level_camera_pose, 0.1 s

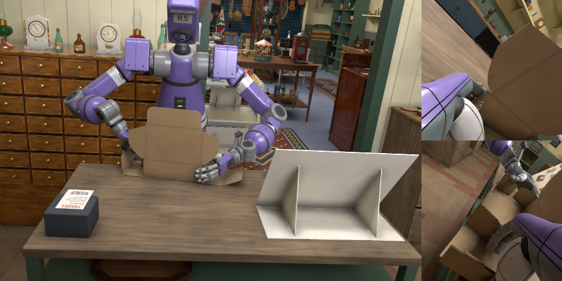R -260 598 1391, -3 100 0, 99 3 -11, 54, tips 15 11 125, 24 79 126, 6 81 125, -10 41 66. L -10 568 1334, -100 10 1, 0 -18 98, 96, tips 20 26 115, 20 -108 123, 4 -113 125, -14 -118 117. Base. Camera 630, 2 33 94, 100 -7 0
R435650598497600500599503489054t500500500i500500500m500500500r500500500 L497642583400510501500482598096t500500500i500500500m500500500r500500500 B500500500

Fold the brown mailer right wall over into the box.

R435650598496600500599504489053t500503500i500504500m500499500 L497643584400509502500483599096t496500501i500502501r500499500
